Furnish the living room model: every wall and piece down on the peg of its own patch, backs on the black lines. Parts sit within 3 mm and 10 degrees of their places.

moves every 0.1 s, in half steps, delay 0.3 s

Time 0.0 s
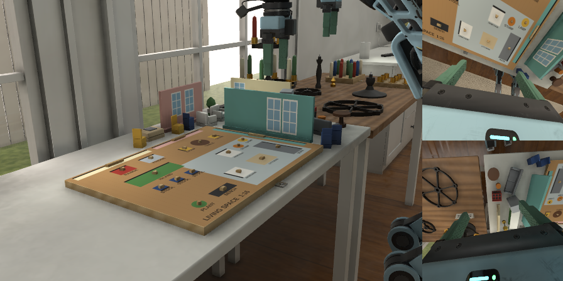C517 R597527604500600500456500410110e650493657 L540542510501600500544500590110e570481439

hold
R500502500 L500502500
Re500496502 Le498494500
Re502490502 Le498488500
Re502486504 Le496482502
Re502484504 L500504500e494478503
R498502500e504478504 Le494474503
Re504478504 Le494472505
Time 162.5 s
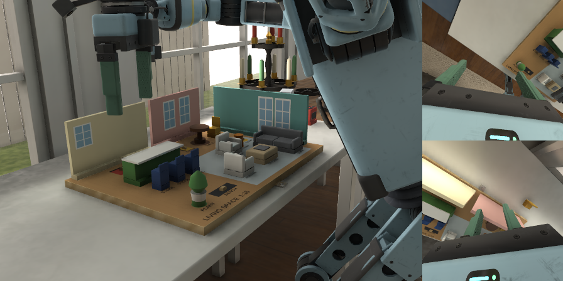C517 R455559552500600500487500599044e517504594 L470537405500600499522501598110e521479348

R534558577500540500500
R536558579500540500500
R534556577500540500500e552516535
R528550566500534500500
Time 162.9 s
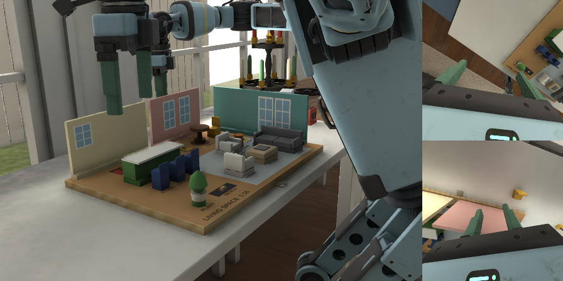C517 R463569569501600501518499598044e528509605 L470537405500600499522501598110e521479348

R523540552500526500500
R515526535500518500500
R510518521500510500500
R505508510
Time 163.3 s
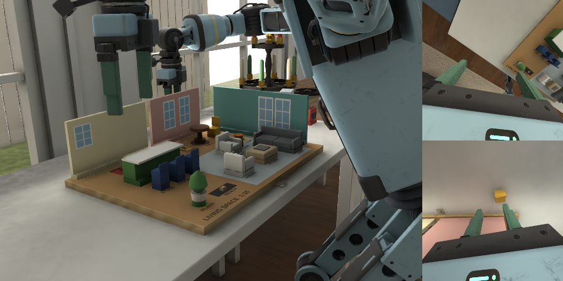C517 R470581585501600500544499590044e539513613 L470537405500600499522501598110e521479348

hold
hold
hold
R498508498500502500500
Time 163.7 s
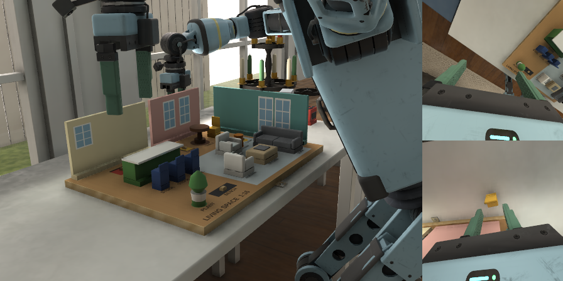C517 R472584589501600500549500587044e542515615 L469537405500600499522501598110e521479348

R496518498
R496532500
R498540500
R500544500
R500542498
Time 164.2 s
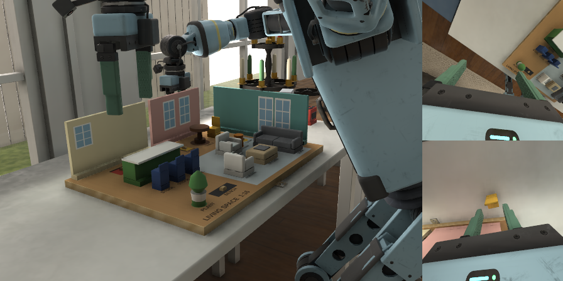C517 R471587588501600500550500586044e542515615 L470537405500600499522501598110e521479348

R500538500
R500532500
R500522500
R500514500
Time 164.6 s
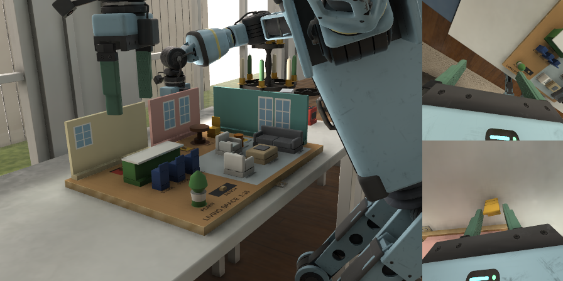C517 R471596588501600500550499587044e540519614 L470537405500600499522501598110e521479348

hold
hold
R500500500500500500479
hold
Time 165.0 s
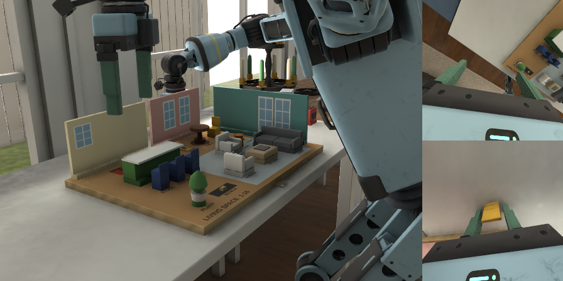C517 R471600589501600500550499587044e540522613 L469537405500600499522501598110e521479348

hold
hold
hold
hold
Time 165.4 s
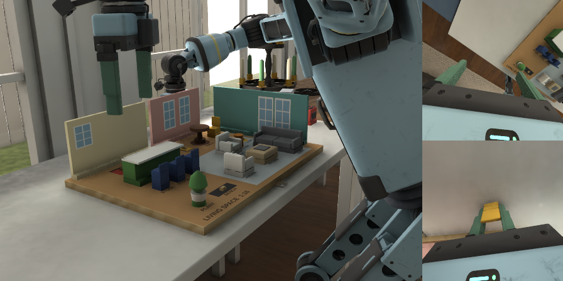C517 R471600589501600500550499587029e540522613 L470537405500600499522501598110e521479348

R500484496500498500490
R501466492500494500500
R503440488500490500500e505470506
R504422483500486500500e505462506
R504408478500484500500
R505406473500480500500
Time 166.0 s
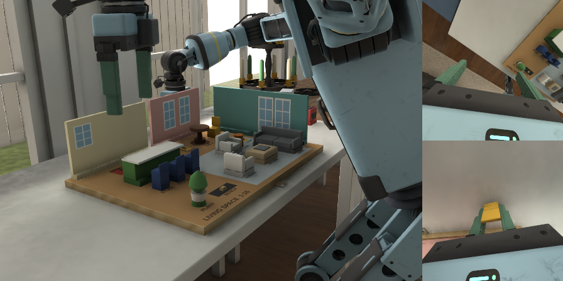C517 R471597588501600500548499588029e540520613 L469537405500600499522501598110e521479348

R505404469500476500500
R505406465500474500500
R506408461500472498500
R506412457500468498500e485460489
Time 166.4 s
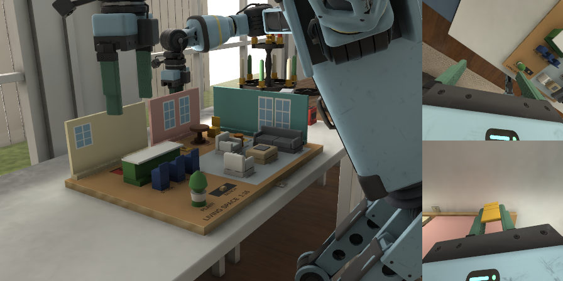C517 R472578583500600500537500593029e541512615 L469537405500600499522501598110e521479348

R509434445500460500500
R512462433500450500500
R511488425500444500500
R511502423500442500500
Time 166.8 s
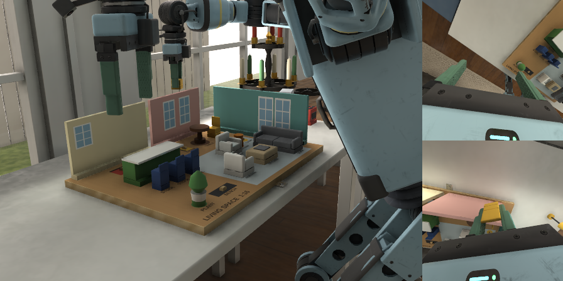C517 R473558575500600500517500599029e540505613 L470537405500600499522501598110e521479348

R512510420500440500500
R513516422500442500500
R511538427500446498500e465510475
R508562433500450498500
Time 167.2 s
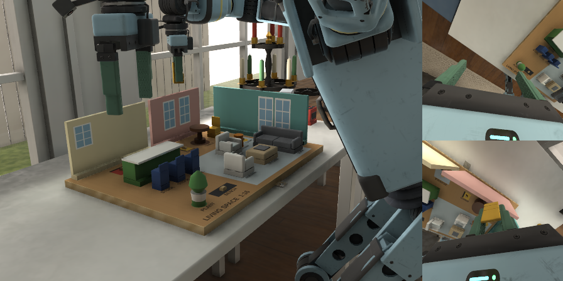C517 R476554559500600501477499597029e534503609 L470537405500600499522501598110e521479348

R507580443498456500500
R507586451498462500500
R506590459500470500500
R505592467500476500500
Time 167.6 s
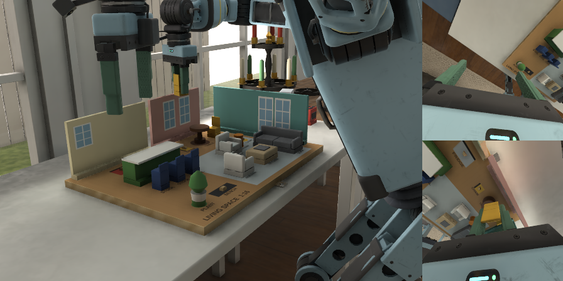C517 R478562544500600501440499580029e526505603 L470537405500600499522501598110e521479348

R502580478498484502500e489538485
R501566488498490502500e493526489
R501544494
R502528498500498500500
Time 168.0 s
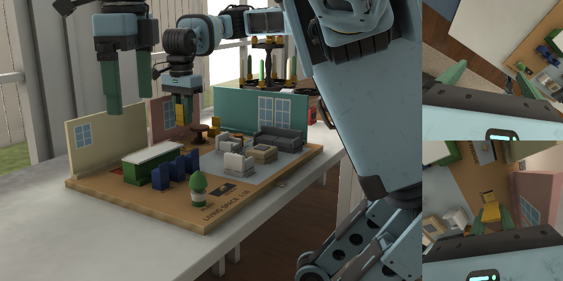C517 R480581534501600501422500563029e520515598 L470537405500600499522501598110e521479348

R500512498
hold
hold
hold
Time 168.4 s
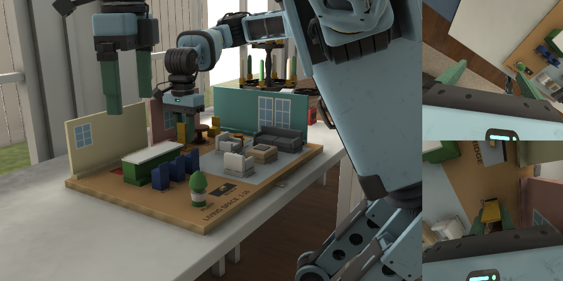C517 R480592533500600500419500559029e519520597 L469537405500600499522501598110e521479348

R500502500
R500504500
R500508500
R498510500
R500512500
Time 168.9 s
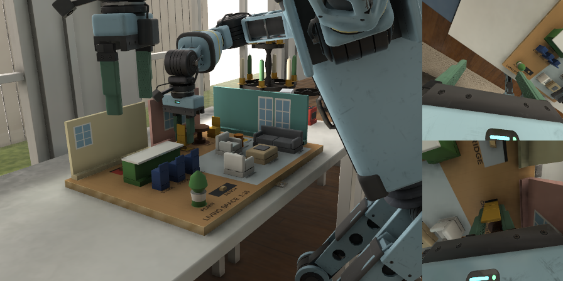C517 R480592532500600500419500559029e519520596 L470537405500600499522501598110e521479348

R500512500
R500510500
R500506500
R500504500
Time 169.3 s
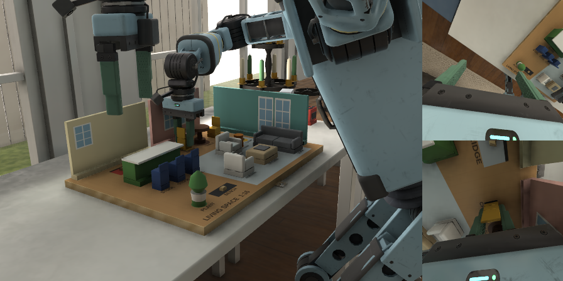C517 R480595532500600500419500559029e519521596 L469537405500600499522501598110e521479348

hold
hold
R500502500502500500515
hold
R500502500500500500500
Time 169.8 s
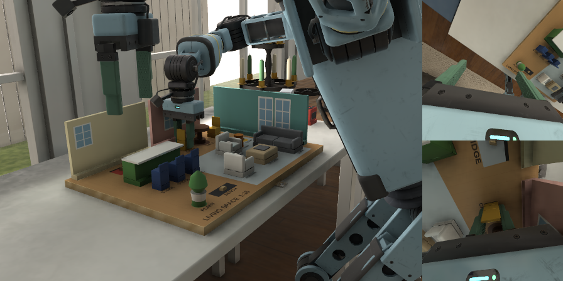C517 R480596532500600500419500559029e519522596 L470537405500600499522501598110e521479348

hold
hold
hold
R500482502
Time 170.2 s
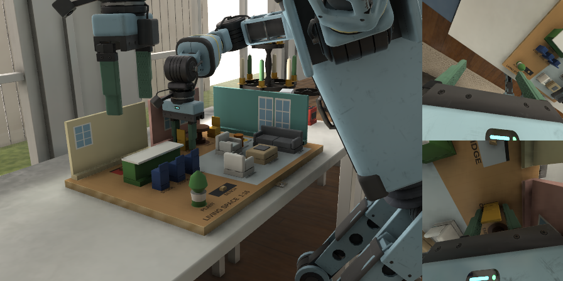C517 R480596532500600501419500559044e519522595 L469537405500600499522501598110e521479348

R502462504
R502436504
R503418510
R506408524
R512410541
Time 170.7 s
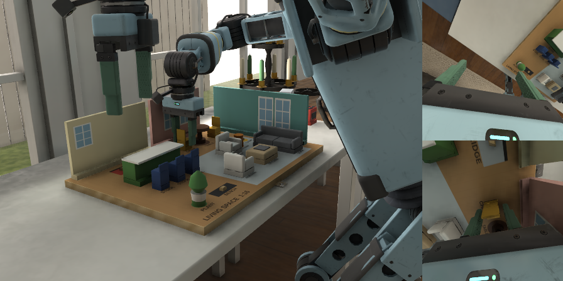C517 R480592533500600501419500559044e519520596 L469537405500600499522501598110e521479348

R516416559e546454544
R519424573e555458545
R522436580e563468546
R524446586
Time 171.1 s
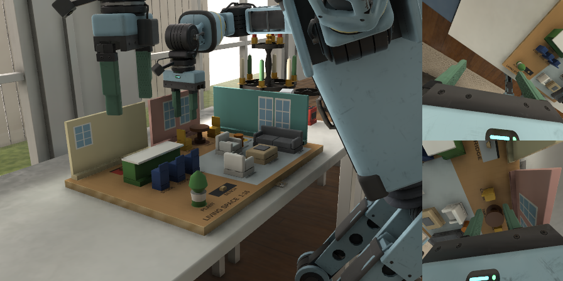C517 R481573538500600501419499559044e523512601 L469537405500600499522501598110e521479348

R525466594
R526488600500500498497
R526502602
R526504604502502500500
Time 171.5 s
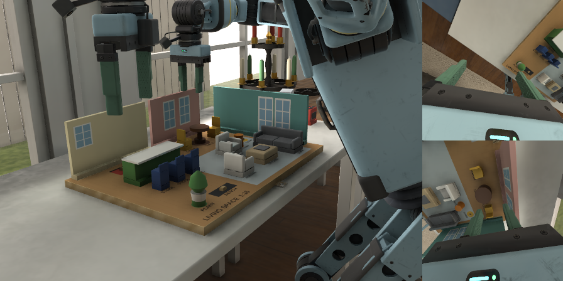C517 R486559555500600500419500559044e537504612 L470537405500600499522501598110e521479348

R526504602e579504527
R526506602e574504521
R526518602e570510515
R525532598e563516512
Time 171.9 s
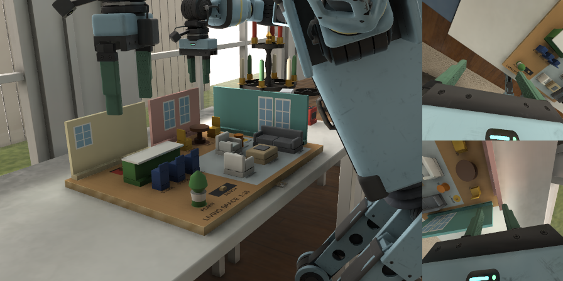C517 R491558577501600500419500559041e554506620 L469537405500600499522501598110e521479348

R523538594e557512509
R525546592
R523544592
R525546594500502500500
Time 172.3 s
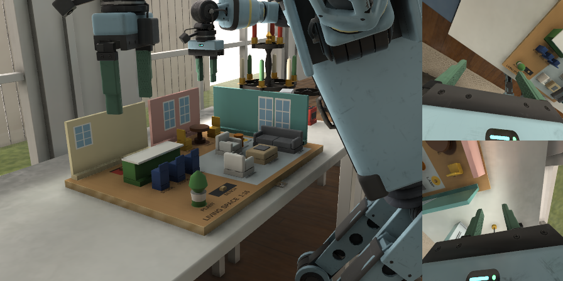C517 R497561598500600501420500560041e569508624 L469537405500600499522501598110e521478348

R523546594
R523546592
R523546592
R523546592
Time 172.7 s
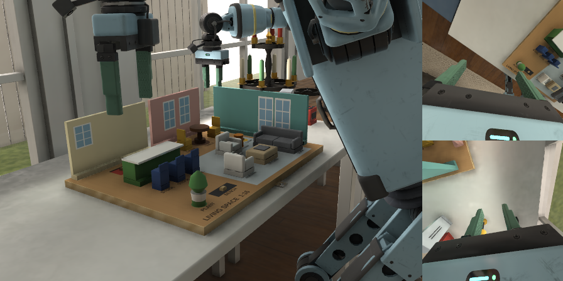C517 R502571618501600501420500560041e578511625 L470537405500600499522501598110e521479348

R523548592
R523546590
R520540578
R516532561
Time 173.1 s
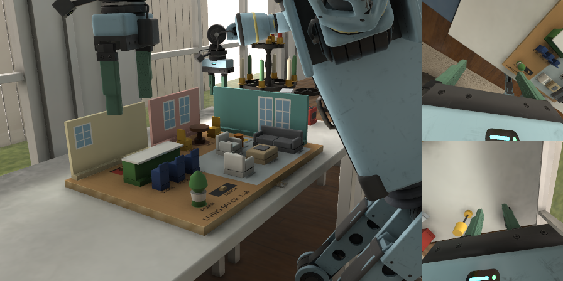C517 R508581639501600500420500560041e581513625 L470537405500600499522501598110e521479348

R512522541
R506512524
R501506512
R500502504
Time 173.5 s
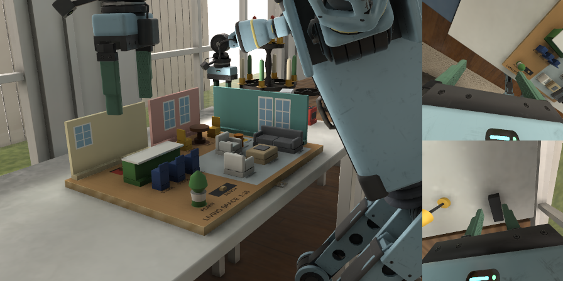C517 R512590656501600500420500560041e579515625 L469537405500600499522501598110e521479348

hold
hold
R500510498500502500500e496494500
R500524496
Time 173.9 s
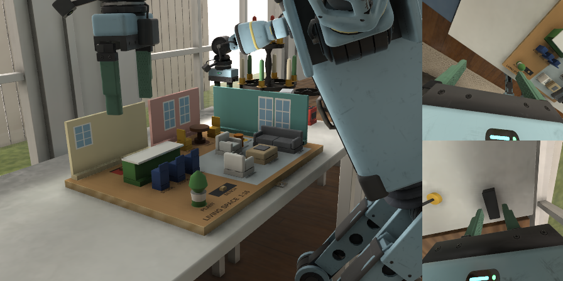C517 R513592659501600501420500560041e578516625 L469537405500600499522501598110e521479348

R498532498
R500536500
R498528500
R500518498
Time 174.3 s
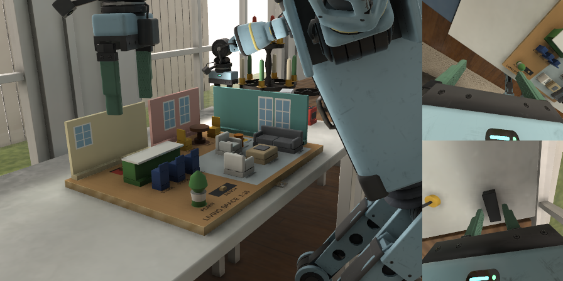C517 R513595658501600501421500561041e577515625 L470537405500600499522501598110e521479348

R500508500
hold
hold
R500500500500502500480
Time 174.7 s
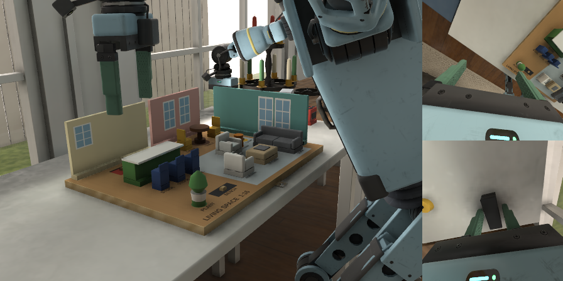C517 R513600658501600501421500561041e575517624 L469537405500600499522501598110e521479348

hold
hold
hold
hold
hold
